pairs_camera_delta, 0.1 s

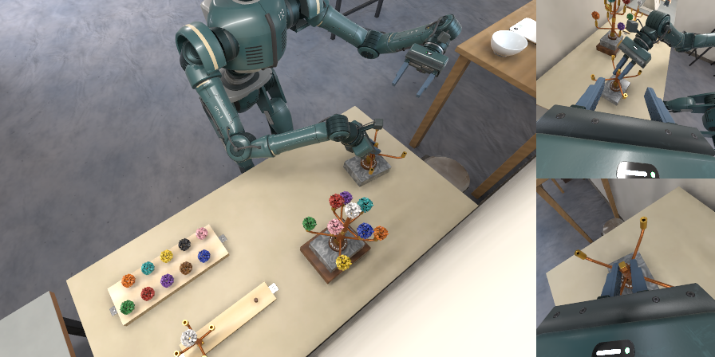R 347 -99 1016, 72 21 66, 23 83 -51, 17. L 428 -281 959, -55 83 7, -77 -54 35, 70. Base. Camera 945, -3 -53 -85

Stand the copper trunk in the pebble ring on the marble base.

R: position x=+0 y=+2 z=+3 grip=-9 | L: position x=+0 y=+0 z=+0 | base forward=+0 left=+0 turn_left=+0.0
